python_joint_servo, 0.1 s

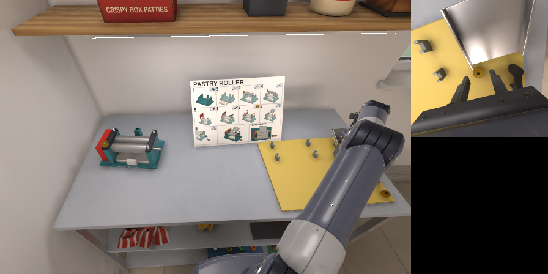R joints 44 74 28 0 78 -46, 539 -458 54, 0 1 -100, 4 -100 -1, 46. Torso joints 551. Base. Head -3 46. Camera 22 148 718, 69 -3 -72, -5 -100 0
arm.servo_j([0.765, 1.285, 0.497, 0.004, 1.364, -0.807])
arm.gripper.move(0.046)
torso.move(0.551)
base.move(0.000, 0.000, 0.000)
head.move(-0.047, 0.803)

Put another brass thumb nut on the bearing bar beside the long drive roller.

arm.servo_j([0.764, 1.282, 0.525, 0.003, 1.328, -0.807])
